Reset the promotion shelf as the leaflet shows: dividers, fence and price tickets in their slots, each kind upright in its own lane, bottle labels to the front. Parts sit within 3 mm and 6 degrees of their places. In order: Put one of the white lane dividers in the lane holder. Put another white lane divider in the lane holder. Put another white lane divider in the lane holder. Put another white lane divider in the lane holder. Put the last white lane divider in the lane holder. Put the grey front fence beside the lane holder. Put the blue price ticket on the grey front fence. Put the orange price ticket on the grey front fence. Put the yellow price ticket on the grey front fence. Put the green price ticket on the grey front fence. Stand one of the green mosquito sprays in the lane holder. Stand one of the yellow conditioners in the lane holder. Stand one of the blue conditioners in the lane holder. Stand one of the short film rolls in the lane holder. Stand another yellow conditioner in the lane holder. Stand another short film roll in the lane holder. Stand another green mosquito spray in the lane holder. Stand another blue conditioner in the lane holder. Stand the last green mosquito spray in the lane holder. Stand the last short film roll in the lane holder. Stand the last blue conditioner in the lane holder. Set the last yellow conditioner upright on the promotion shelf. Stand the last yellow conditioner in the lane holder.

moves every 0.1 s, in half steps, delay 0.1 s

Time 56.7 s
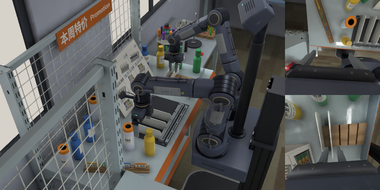C540 R537799665500600500591499459027e589692633 L490752495500600500543500590110e563682470

R503498499500500500500
hold
R501502498
R499522497
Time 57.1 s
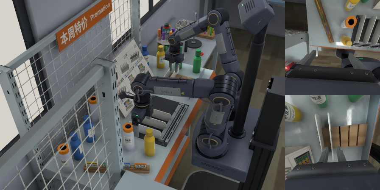C540 R537800667500600500591500458027e588692633 L490752495500600500543500590110e563682470

R498544499
R498552499
R501548498
R503526499
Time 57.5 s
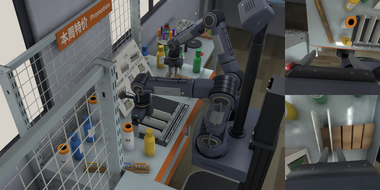C540 R536809667500600500591500458027e584696636 L490752495500600500543500590110e563682470

R503506499
hold
R501498498500500500474
hold
hold
